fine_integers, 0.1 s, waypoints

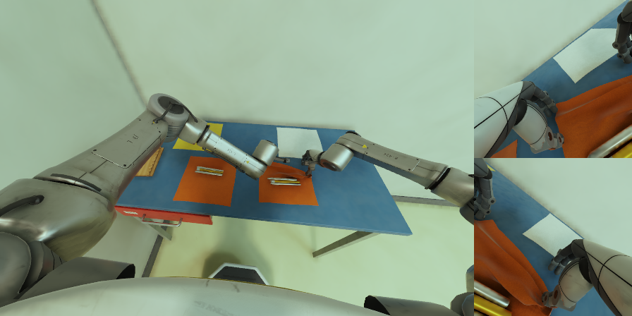R 628 -284 163, 0 0 -100, 100 0 0, 42, tips 14 21 134, 25 79 135, 6 80 135, -11 81 131. L 628 -72 165, -1 0 -100, -100 -1 1, 41, tips 14 -22 134, 25 -80 136, 7 -80 136, -11 -80 132. Base. Head 6 50. Camera 134 6 795, 63 7 -77, 11 -99 0
62776,-28366,16250,-22145,-22250,33,4207,1375,2129,13426,2497,7932,13549,636,7980,13531,-1139,8053,13125,62820,-7209,16464,22312,-21999,-75,4135,1388,-2204,13413,2478,-7958,13556,678,-7960,13583,-1140,-8034,13159,0,0,0,1055,8737

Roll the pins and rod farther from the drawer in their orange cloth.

62732,-28437,17481,-22137,-22247,45,4212,1326,2132,13423,2551,7890,13592,643,8039,13536,-1129,7991,13180,62740,-7183,17631,22345,-21959,-109,4219,1400,-2117,13411,2474,-7964,13554,675,-7966,13580,-1136,-8002,13132,-37,-7,5,1072,8739
